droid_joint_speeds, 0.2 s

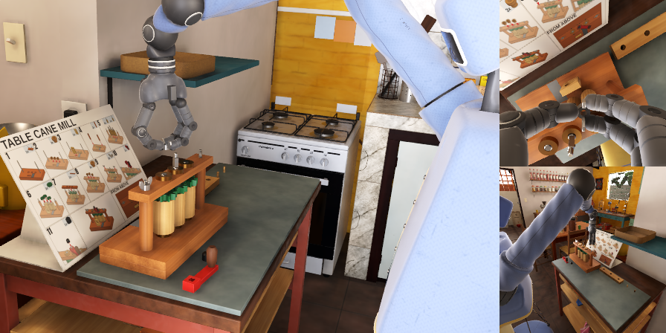R joints 137 2 -120 91 -65 49 -73, 716 122 221, -4 -4 -100, -36 -93 5, 6, tips 0 -17 158, 15 11 160, -15 12 160. Torso joints 509. Base. Camera -29 1018 573, 47 -82 -32, -85 -52 6

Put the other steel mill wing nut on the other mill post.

[0.25, 0.41, -0.06, 0.57, 0.16, -0.10, -0.74, 1.00, 0.000, 0.000, 0.000, 0.000, 0.000, 0.000, 0.000, 0.000, 0.000, 0.000, 0.000, 0.000, 0.00]
